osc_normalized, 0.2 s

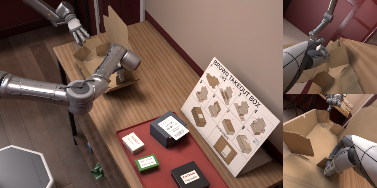R 702 -142 52, 1 8 -100, 10 99 8, 0, tips 18 43 121, 20 56 123, 7 49 68, -11 47 60. L 629 165 66, 24 -57 -79, 15 82 -55, 59, tips 26 -88 116, 37 -158 101, 6 -170 105, -25 -160 101. Base. Camera 162 -1462 1333, 32 64 -70, 89 -45 -1

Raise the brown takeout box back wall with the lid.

[0.009, 0.001, 0.007, 0.000, 0.000, 0.000, 1.00, 0.000, 0.000, 0.000, 0.000, 0.000, 0.000, 0.000, 0.000, 0.000, 0.000, 0.000, 0.000, -0.003, 0.000, -0.191, 0.006, 0.013, 0.020, -0.15, 0.000, 0.000, 0.000, 0.000, 0.000, 0.000, 0.000, 0.000, 0.000, 0.000, 0.000, 0.000, 0.000, 0.000, 0.000]
